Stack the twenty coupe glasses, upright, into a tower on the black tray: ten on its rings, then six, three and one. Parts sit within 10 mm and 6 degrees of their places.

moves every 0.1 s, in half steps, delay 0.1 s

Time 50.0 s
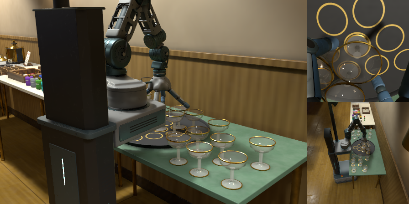C515 R505611611500600500526500597098t500437658i630500632m500554659r370500632e482483584

Rt500501499m500505499
R500500500t500504500m500505499
Rt500503500m500504499
hold
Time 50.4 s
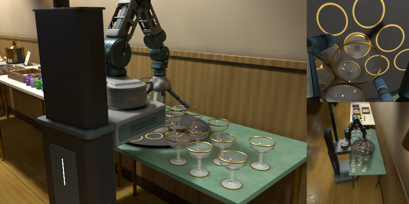C515 R505611611500600500526500597104t500437657i630500632m500560658r370500632e482483584

hold
R500488500
R502472496
R505454487
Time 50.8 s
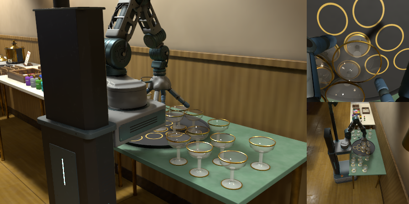C515 R505608611500600500526500597105t500438658i630500632m500562657r370500632e480482582

R512446472500502500500
R522456444500506500500
R533472418500512500500e483486447
R541482404499522502500e486496451
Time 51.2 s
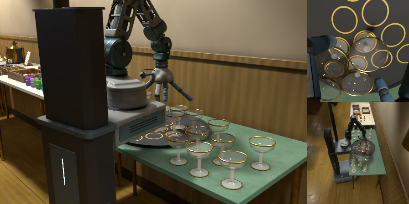C515 R509599600500600501530499595105t500438658i630500632m500562657r370500632e476477571

R541486400497530501500e490498457
R541490398498536499500e499496461
R543492399498538499500e501500461
R543494399498538499500
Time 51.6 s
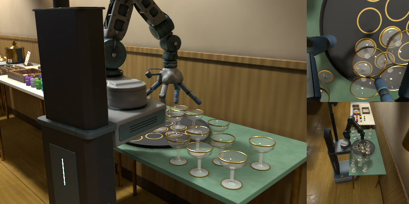C515 R518597579500600501553500585105t500438658i630500632m500562657r370500632e475476562

R541494400498538499500
R544496401500540500500
R543496399500538500500
R541496398498538499500
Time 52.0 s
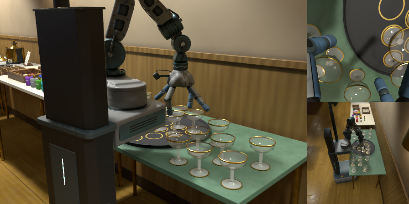C515 R527596557500600501574499567105t500438658i630500632m500562657r370500632e480476557

R542498401498538499500
R542500401497538501500
R542502401499538502500
R542502401500538500500
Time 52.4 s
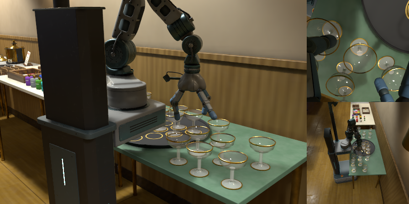C515 R536596536499600501590500544105t500438658i630500632m500562657r370500632e490477551

R542504401498538499500e562506468
R541504400498538499500
R543506399498536499500
R541508400498536499500
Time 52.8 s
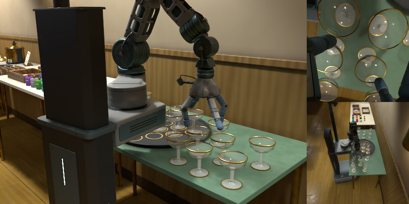C515 R544597515500600500598500518105t500438658i630500632m500562657r370500632e503479543

R541508400498538499500
R542510401500536500500
R542510401500532500500
R540512406498524499500
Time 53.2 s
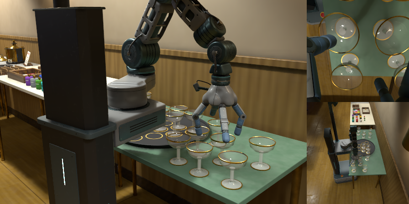C515 R553599494499600501600501492105t500438658i630500632m500562657r370500632e516484530

R536510415499516497500
R524508439499508497500
R514506462
R506502485
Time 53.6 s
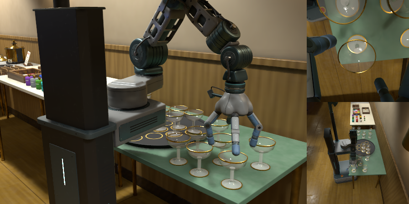C515 R559601480500600501599500484105t500438658i630500632m500562657r370500632e523489522

hold
hold
hold
R500520500
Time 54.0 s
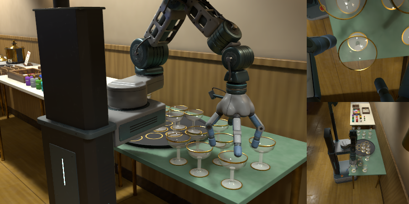C515 R559601480500600500599500484105t500438658i630500632m500562657r370500632e523489521

R500538500
R500546500
R500540500
R500532500
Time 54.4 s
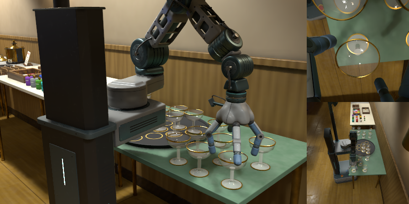C515 R559609479500600500599500484105t500438658i630500632m500562657r370500632e526493518

R500522500
hold
hold
hold
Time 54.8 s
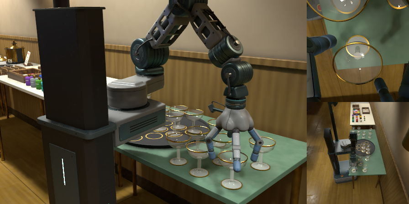C515 R559612479500600500599500484105t500438658i630500632m500562657r370500632e526494517

Rt500511500m500492500
hold
Rm500492500
Rm500493500
Rm500494500
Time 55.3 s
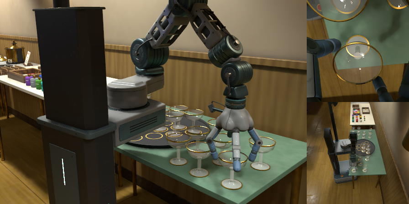C515 R559612479500600500599500484087t500448658i630500632m500554658r370500632e526494517

Rm500494500
Rt500502499m500493499
Rm500492499
Rt500503499m500492499
Rt500505500
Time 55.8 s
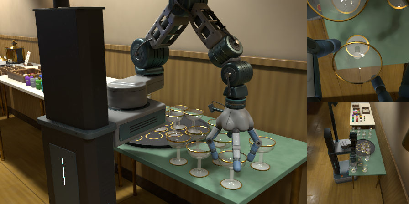C515 R559612479500600500599500484084t500447657i630500632m500550658r370500632e526494517

Rt500506500m500492499
Rt500507500
R500498500
R500490500
R500476500
R500452500
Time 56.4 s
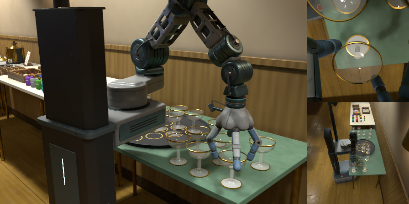C515 R559610479500600500599500484083t500448658i630500632m500550658r370500632e526493518

R499428502
R497408507e466464538
R496400516e459464545
R490408535
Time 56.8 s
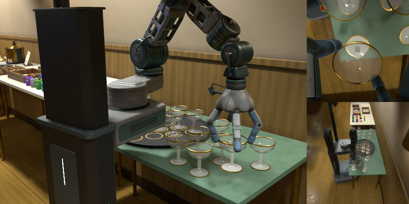C515 R558592481501600500599499484083t500448658i630500632m500550658r370500632e519485526

R483428556
R474454580501496503500
R469474598501494503500
R467488608500494500500
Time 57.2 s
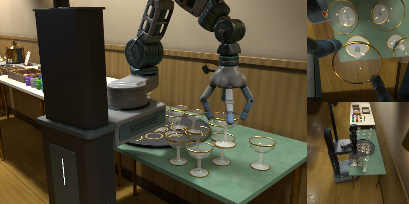C515 R554581497500600500599500487083t500448658i630500632m500550658r370500632e508478539

R466496610500494500500
R466498610502492501500
R467498608502490501500
R467498608502490501500
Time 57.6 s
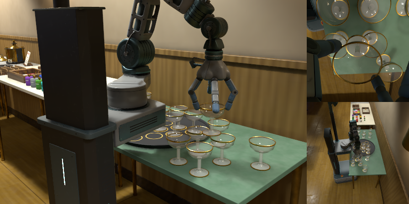C515 R547580520501600499600499492083t500448658i630500632m500550658r370500632e495475550

R464498609502492501500
R465498607502492501500
R467498608502492501500
R467498608501492503500
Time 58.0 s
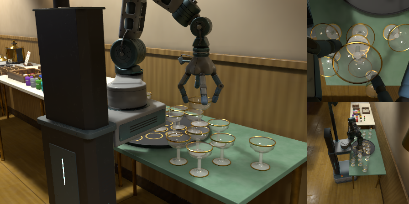C515 R539580543501600500600499498083t500448658i630500632m500550658r370500632e482473557

R467498608502490501500
R467498608502490501500
R467498608502492501500
R467498608500492500500
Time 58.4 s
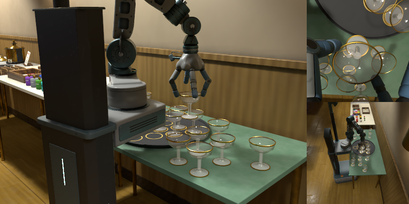C515 R532580566500600500600500504083t500448658i630500632m500550658r370500632e474473560

R467498608500490500500
R467498608502490501500
R467498608502492501500
R467500608502492501500
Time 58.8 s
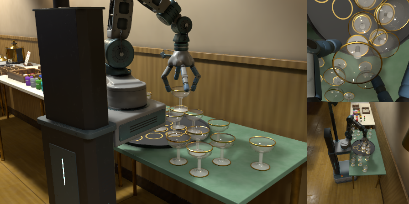C515 R525580589500600499599500510083t500448658i630500632m500550658r370500632e472473563

R466500610503490499500
R466500610503490499500
R467500608502492501500
R469500604502494501500e505520545
